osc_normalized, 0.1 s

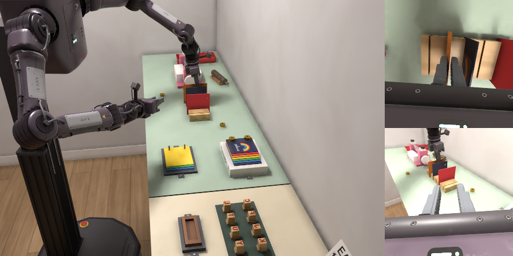R 400 46 249, 41 89 -18, 91 -39 14, 28. L 538 500 110, 17 2 -99, 16 -99 0, 6. Base. Camera 620 -1291 913, -5 86 -51, 100 5 -2

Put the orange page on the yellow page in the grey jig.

[0.000, 0.000, 0.000, 0.000, 0.000, 0.000, 0.50, 0.000, 0.000, 0.000, 0.000, 0.000, 0.000, 1.00, 0.000, 0.000, 0.000]
